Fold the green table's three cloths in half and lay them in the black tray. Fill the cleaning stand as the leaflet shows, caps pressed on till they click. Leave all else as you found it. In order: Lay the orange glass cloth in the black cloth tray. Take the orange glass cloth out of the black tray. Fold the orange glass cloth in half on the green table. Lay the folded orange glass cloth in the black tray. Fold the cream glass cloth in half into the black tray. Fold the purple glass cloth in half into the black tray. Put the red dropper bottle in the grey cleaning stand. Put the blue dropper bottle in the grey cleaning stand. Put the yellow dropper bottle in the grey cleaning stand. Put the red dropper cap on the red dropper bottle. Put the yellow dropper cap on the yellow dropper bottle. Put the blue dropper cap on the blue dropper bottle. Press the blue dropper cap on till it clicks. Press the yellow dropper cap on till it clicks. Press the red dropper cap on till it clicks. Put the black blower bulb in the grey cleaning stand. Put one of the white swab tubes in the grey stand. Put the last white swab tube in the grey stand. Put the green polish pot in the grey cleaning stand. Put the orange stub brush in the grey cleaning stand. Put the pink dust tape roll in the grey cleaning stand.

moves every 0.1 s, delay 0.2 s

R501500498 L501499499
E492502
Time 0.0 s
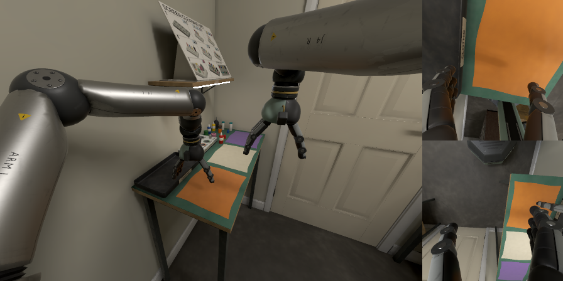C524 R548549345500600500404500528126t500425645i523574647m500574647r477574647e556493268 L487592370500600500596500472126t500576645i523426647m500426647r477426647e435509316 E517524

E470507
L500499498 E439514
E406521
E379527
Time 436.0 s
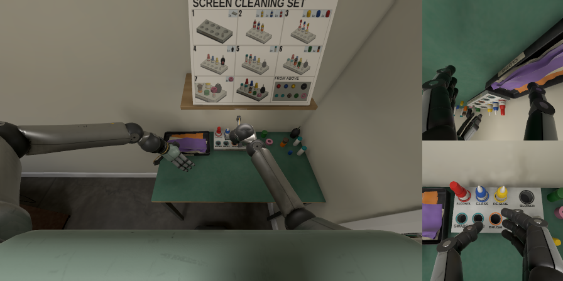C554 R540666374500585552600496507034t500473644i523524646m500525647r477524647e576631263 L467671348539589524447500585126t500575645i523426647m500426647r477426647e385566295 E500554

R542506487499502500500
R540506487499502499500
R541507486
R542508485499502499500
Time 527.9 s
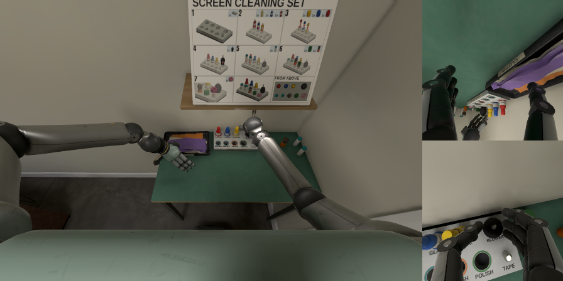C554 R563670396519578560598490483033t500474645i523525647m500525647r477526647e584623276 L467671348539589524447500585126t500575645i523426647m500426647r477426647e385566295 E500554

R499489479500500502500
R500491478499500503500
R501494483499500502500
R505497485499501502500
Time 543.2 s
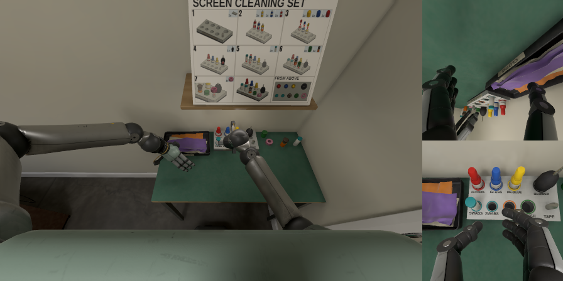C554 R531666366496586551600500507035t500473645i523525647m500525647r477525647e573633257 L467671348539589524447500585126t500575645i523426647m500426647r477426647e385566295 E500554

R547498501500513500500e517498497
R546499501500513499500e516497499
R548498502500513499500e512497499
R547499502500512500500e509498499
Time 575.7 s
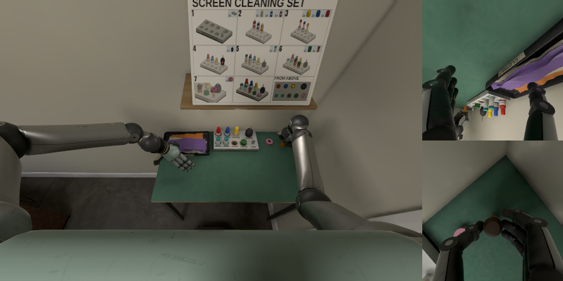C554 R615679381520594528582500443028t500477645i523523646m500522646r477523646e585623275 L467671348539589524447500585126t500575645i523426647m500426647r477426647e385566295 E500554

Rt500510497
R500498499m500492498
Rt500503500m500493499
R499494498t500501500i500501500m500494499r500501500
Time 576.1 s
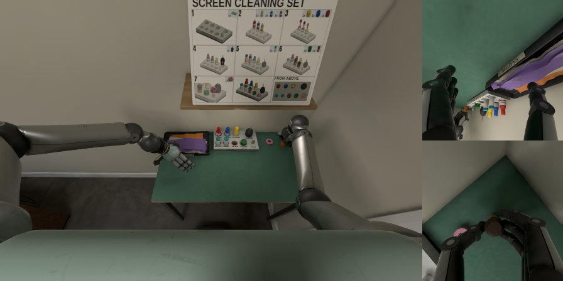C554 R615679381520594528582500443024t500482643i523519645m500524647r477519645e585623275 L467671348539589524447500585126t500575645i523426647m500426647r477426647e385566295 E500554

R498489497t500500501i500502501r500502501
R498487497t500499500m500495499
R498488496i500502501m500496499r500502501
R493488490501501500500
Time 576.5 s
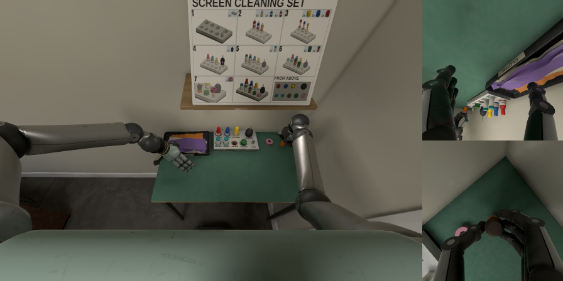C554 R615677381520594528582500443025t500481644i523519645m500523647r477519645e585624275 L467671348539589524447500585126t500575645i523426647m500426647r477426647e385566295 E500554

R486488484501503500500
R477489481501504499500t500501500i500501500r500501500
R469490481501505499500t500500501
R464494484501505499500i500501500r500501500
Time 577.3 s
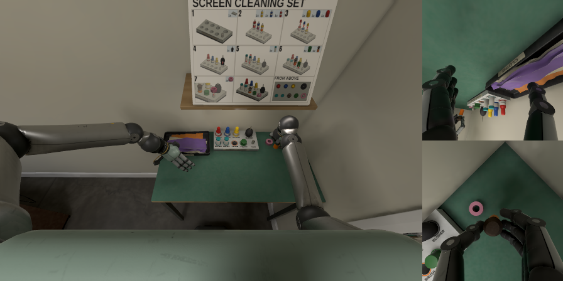C554 R597669370525593529576500435027t500477646i523521646m500522647r477521646e585629264 L467671348539589524447500585126t500575645i523426647m500426647r477426647e385566295 E500554

R459498493500506500500
R458499495500505500500
R457499498500505500500t500502500m500497499
R457500500500505501500t500503500
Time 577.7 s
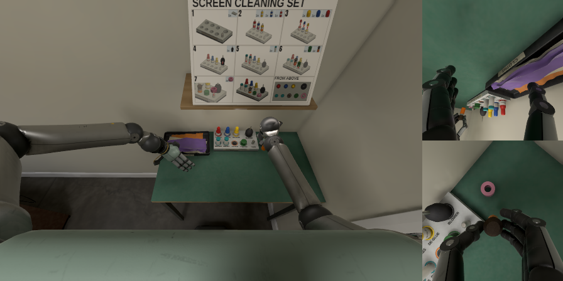C554 R578669367527593526570500428027t500478645i523522646m500522647r477521646e586628265 L467671348539589524447500585126t500575645i523426647m500426647r477426647e385566295 E500554

R457499502500505501500i500499500r500499500
R460499505500505500500
R463499508500505501500t500502499
R468499513499504501500t500501499i500501500r500501500
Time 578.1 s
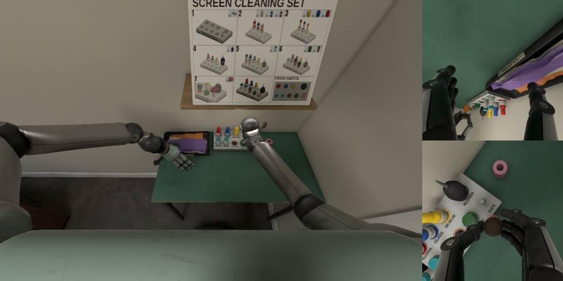C554 R559669367529593524564500423026t500478645i523521646m500522647r477521646e583625273 L467671348539589524447500585126t500575645i523426647m500426647r477426647e385566295 E500554

R473499518499503501500i500501500m500498499r500501500
R481499517500502501500
R488500512500501501500t500501500
R494500509t500502500m500497500
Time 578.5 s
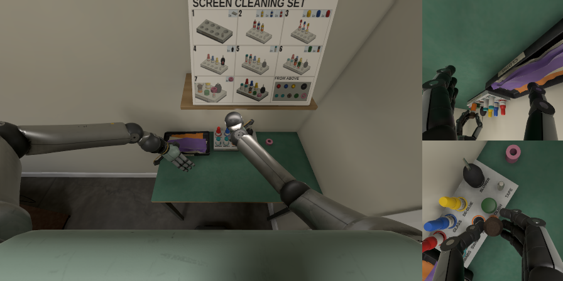C554 R544669373530593521559499419026t500478645i523521646m500522647r477521646e572621283 L467671348539589524447500585126t500575645i523426647m500426647r477426647e385566295 E500554

R496501507500500502500t500503500i500499500r500499500
R497501506
R497501506500500501500m500497499
Rt500501499
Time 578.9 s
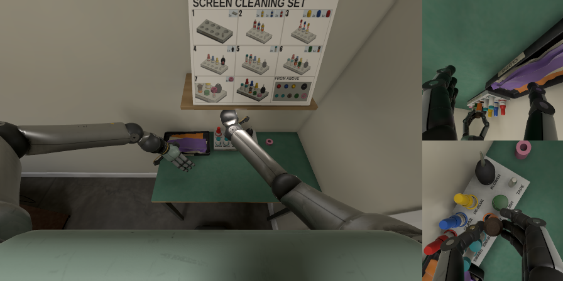C554 R540670378529593520558500418026t500478645i523522646m500522647r477521646e567619287 L467671348539589524447500585126t500575645i523426647m500426647r477426647e385566295 E500554

hold
hold
Rt500501500i500501500r500501500
Rm500498499
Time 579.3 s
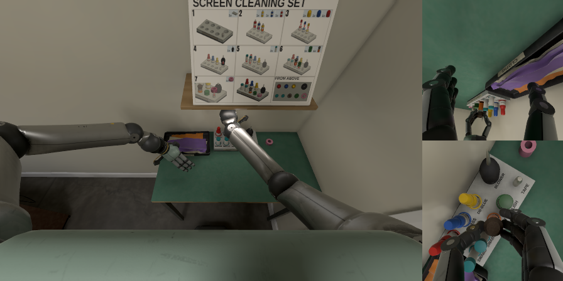C554 R539670380528594520558500418026t500478645i523521646m500522647r477520646e565618288 L467671348539589524447500585126t500575645i523426647m500426647r477426647e385566295 E500554

Rm500498500
hold
hold
R501499499
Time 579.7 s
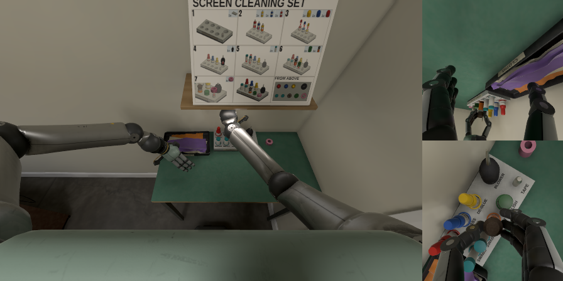C554 R539670380528594520558500418026t500478645i523522646m500522647r477521646e565618288 L467671348539589524447500585126t500575645i523426647m500426647r477426647e385566295 E500554

R502499500
hold
R501499499
hold
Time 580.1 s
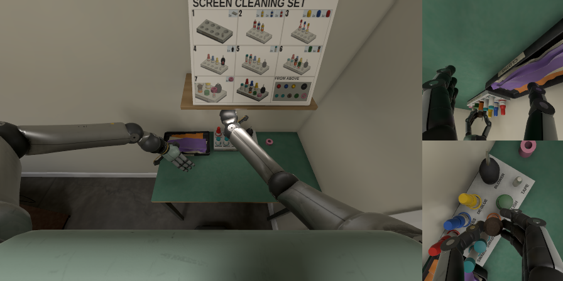C554 R539670380528594520558500418026t500478645i523522646m500522647r477521646e565618288 L467671348539589524447500585126t500575645i523426647m500426647r477426647e385566295 E500554

hold
R501500499499500501500
R501501499
R501502498499500501500
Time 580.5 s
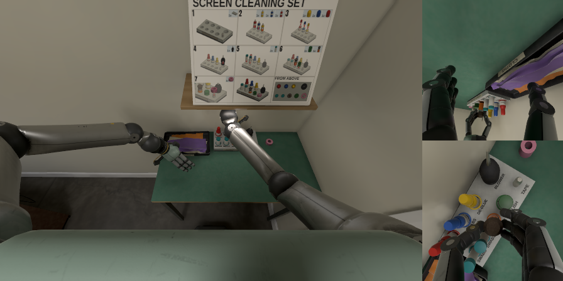C554 R539670380528594520558500418026t500478645i523522646m500522647r477521646e565618288 L467671348539589524447500585126t500575645i523426647m500426647r477426647e385566295 E500554

R501502498499500502500
R501500499499500501500
hold
hold
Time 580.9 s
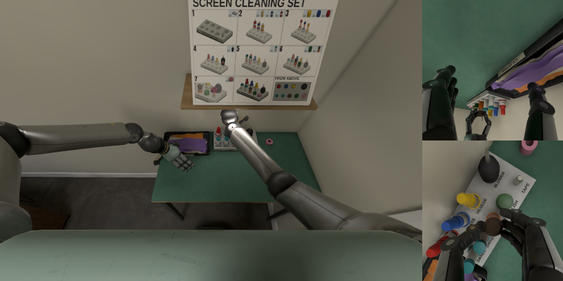C554 R539671380526595518558500418026t500478645i523522646m500522647r477521646e563619288 L467671348539589524447500585126t500575645i523426647m500426647r477426647e385566295 E500554

hold
hold
R501500498
R501502498
R501503499
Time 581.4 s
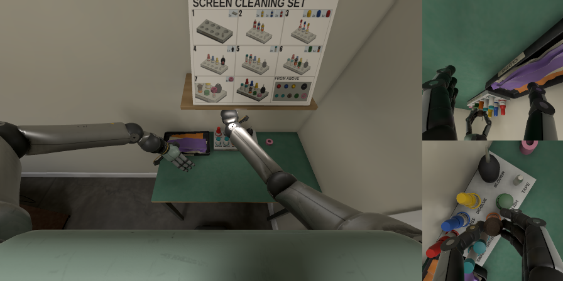C554 R539671380526595518558499418026t500478645i523522646m500522647r477521646e563618288 L467671348539589524447500585126t500575645i523426647m500426647r477426647e385566295 E500554

R501503499
R501504499
R501505499
R501506499
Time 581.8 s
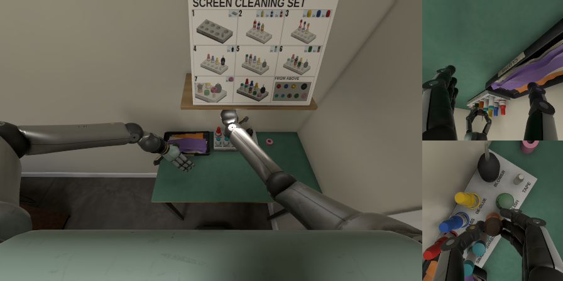C554 R539673380526595518558499418026t500478645i523522646m500522647r477521646e563619288 L467671348539589524447500585126t500575645i523426647m500426647r477426647e385566295 E500554

R500506498
R500505498
R501504499
R501503499
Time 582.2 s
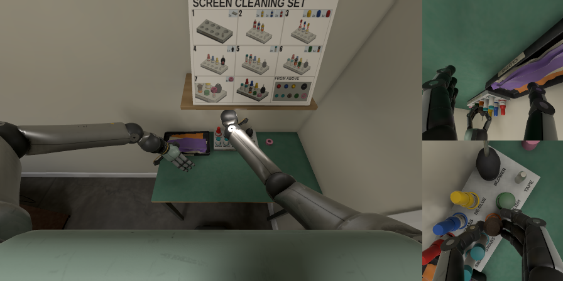C554 R539676380526595518558499418026t500478645i523522646m500522647r477521646e562619287 L467671348539589524447500585126t500575645i523426647m500426647r477426647e385566295 E500554

hold
R501500499
hold
hold
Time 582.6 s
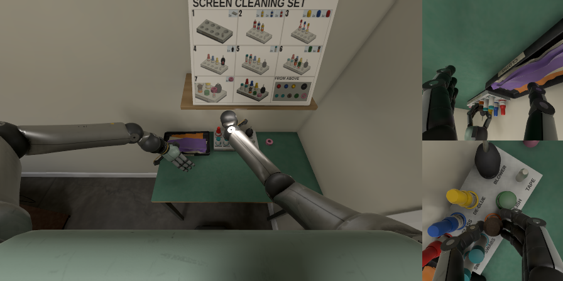C554 R539677380526595518558499418026t500478645i523522646m500522647r477521646e562619287 L467671348539589524447500585126t500575645i523426647m500426647r477426647e385566295 E500554

Rt500501500m500499500
Rt500501500
Rt500499500m500501500
Ri500501500r500501500
Rt500498500i500502500m500501500r500502500
Rt500498500m500502500
Rt500496500i500504500m500503500r500504500
Rt500493500i500507500m500506500r500507500
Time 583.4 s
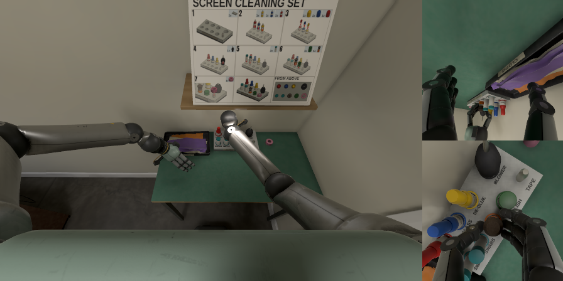C554 R539677380526595518558499418028t500477645i523522646m500523647r477522646e562619287 L467671348539589524447500585126t500575645i523426647m500426647r477426647e385566295 E500554

Rt500493500m500506499
Ri500504500m500504499
hold
hold
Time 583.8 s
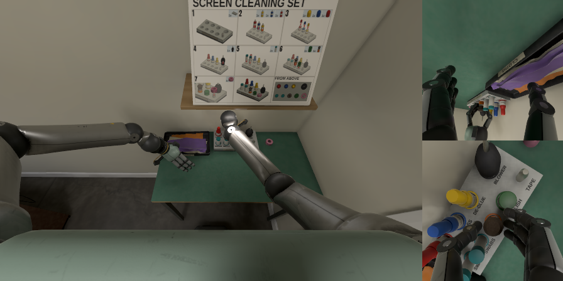C554 R539677380526595518558499418040t500471645i523529647m500528647r477528646e562619287 L467671348539589524447500585126t500575645i523426647m500426647r477426647e385566295 E500554

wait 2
R500494499t500497500i500503500m500503500r500503500
R500489498t500495500i500505500m500505500r500505500
R501483498501500499500
R501481497502500498500
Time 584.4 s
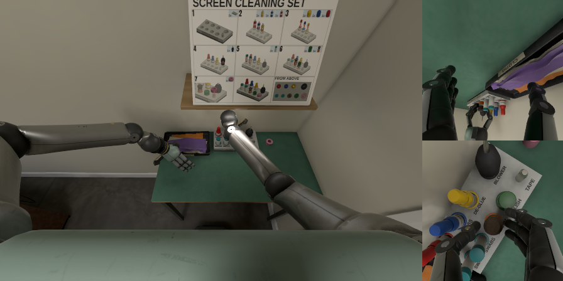C554 R539676380526595518558499418045t500468645i523531647m500531646r477531647e562619287 L467671348539589524447500585126t500575645i523426647m500426647r477426647e385566295 E500554

R502484497502500498500
R504489497502500498500
R510492495
R519494492501499499500
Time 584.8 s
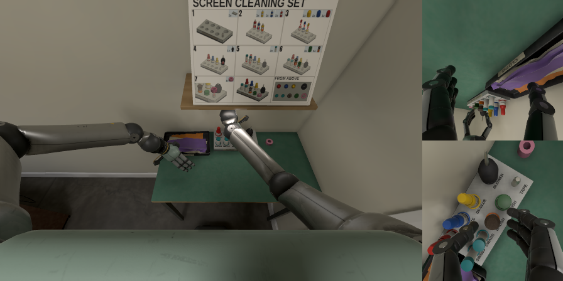C554 R540669379529594520558500418052t500465645i523534646m500534646r477534646e565619288 L467671348539589524447500585126t500575645i523426647m500426647r477426647e385566295 E500554

R529496491500498500500
R536498493499497500500
R541500496499496501500
R540501499499495502500
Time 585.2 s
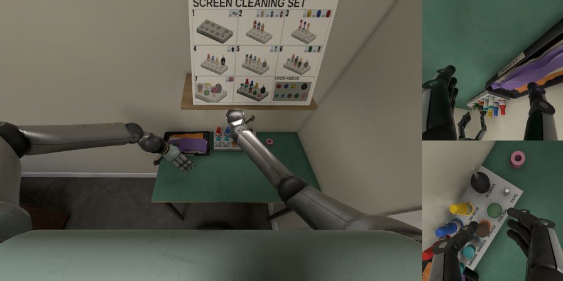C554 R549667376529593522560500420052t500464645i523534646m500534646r477534646e572620285 L467671348539589524447500585126t500575645i523426647m500426647r477426647e385566295 E500554

R540502501498495503500
R539503503497495503500
R539505506496495504500
R538507510496495505500
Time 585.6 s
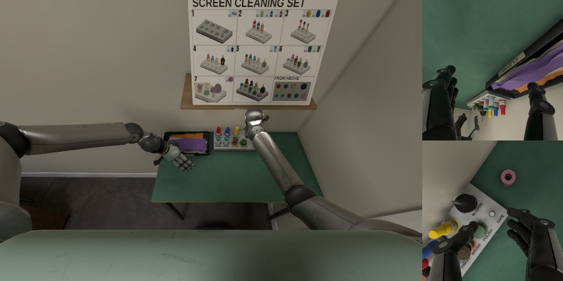C554 R567668377524595521565500424052t500464645i523534646m500534646r477534646e577623278 L467671348539589524447500585126t500575645i523426647m500426647r477426647e385566295 E500554

R537510512495496505500
R535512512495496505500
R531513510495496504500
R527513509496496503500
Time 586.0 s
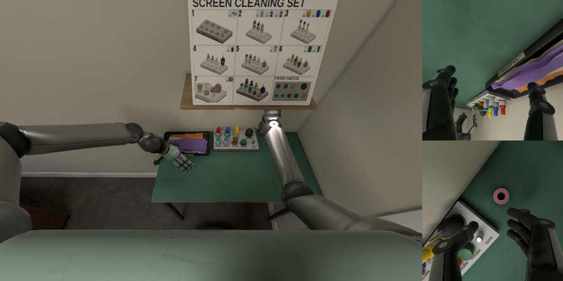C554 R583672381516598515571500429052t500464645i523534646m500534646r477534646e575622281 L467671348539589524447500585126t500575645i523426647m500426647r477426647e385566295 E500554

R520510506497497501500
R514508503498499501500
R508507502499500501500
R503507500
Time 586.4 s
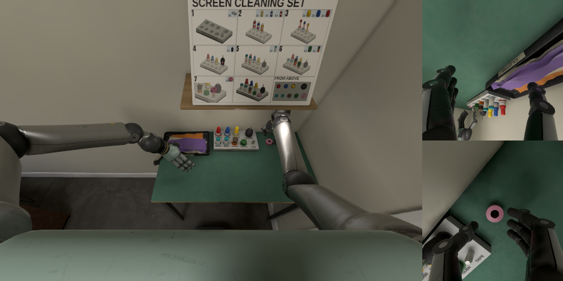C554 R593678385511599510575498433052t500464645i523534646m500534646r477534646e575617288 L467671348539589524447500585126t500575645i523426647m500426647r477426647e385566295 E500554

R501508500499500500500
R502508499
hold
R501500499
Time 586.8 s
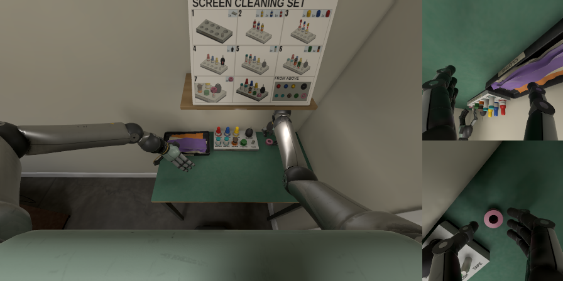C554 R595682386510599508574498433052t500464645i523534646m500534646r477534646e576615291 L467671348539589524447500585126t500575645i523426647m500426647r477426647e385566295 E500554

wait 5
R499499499
hold
hold
hold
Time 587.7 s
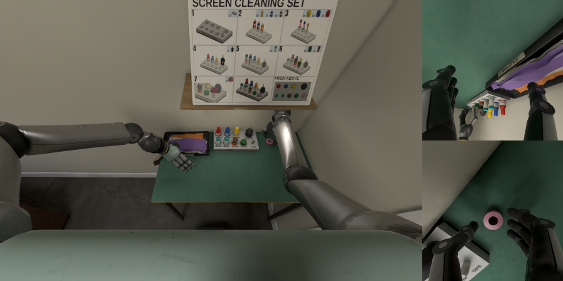C554 R595683386510599508574498433052t500464645i523534646m500534646r477534646e576614292 L467671348539589524447500585126t500575645i523426647m500426647r477426647e385566295 E500554

R500501499
R500504499
R500507498
R500509498
R500508499
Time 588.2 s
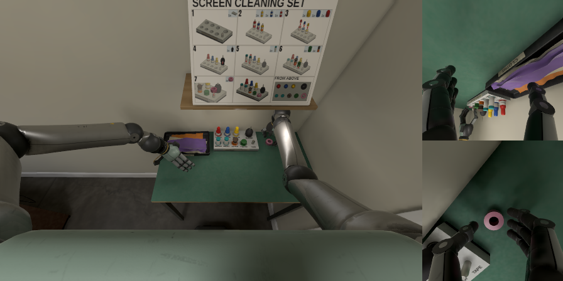C554 R595684386510599508574498433052t500464645i523534646m500534646r477534646e575614292 L467671348539589524447500585126t500575645i523426647m500426647r477426647e385566295 E500554

R500507498
R500505498
R500504498
hold
